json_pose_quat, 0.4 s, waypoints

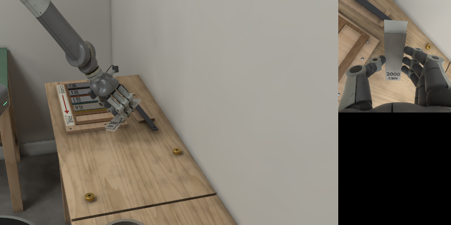R 588 157 109, 48 14 -87, 76 -57 32, 44, tips 0 -36 175, 30 31 178, 0 31 178, -30 31 178. Base. Camera 870 -1307 911, -6 88 -47, 100 9 4
{"arm": {"position": [0.588, 0.157, 0.109], "rotation": [0.055, 0.849, 0.462, 0.250], "gripper": 0.044, "thumb": [0.000, -0.036, 0.175], "index": [0.030, 0.031, 0.178], "middle": [0.000, 0.031, 0.178], "ring": [-0.030, 0.031, 0.178]}, "base": [0.000, 0.000, 0.000]}

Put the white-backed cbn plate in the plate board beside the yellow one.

{"arm": {"position": [0.540, 0.199, 0.109], "rotation": [-0.012, 0.927, 0.353, 0.130], "gripper": 0.029, "thumb": [0.000, -0.008, 0.166], "index": [0.030, 0.016, 0.174], "middle": [0.000, 0.017, 0.174], "ring": [-0.030, 0.017, 0.174]}}
